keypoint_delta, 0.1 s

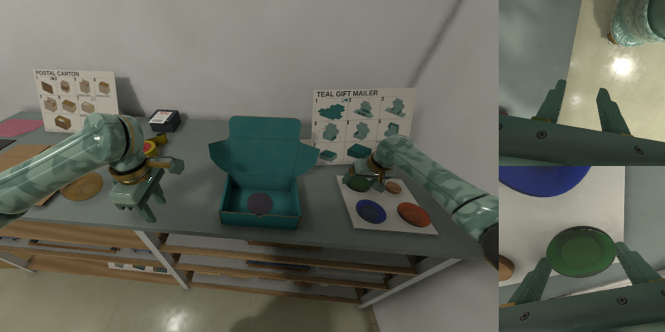R 403 516 464, 2 95 30, -99 -1 10, 88. L -229 391 261, 0 100 -1, -9 -1 -100, 43. Base. Head 5 43. Camera 1391, 0 69 73, 100 0 0

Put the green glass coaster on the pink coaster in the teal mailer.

R499489499490500502510500500 L500500500 B500500500
